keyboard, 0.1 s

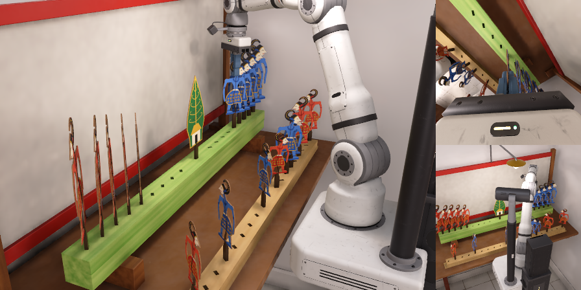R 60 339 1484, 0 100 0, -52 0 86, 2. Base. Camera 1468, 0 38 93, 100 0 0

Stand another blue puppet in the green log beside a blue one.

> f2 x2
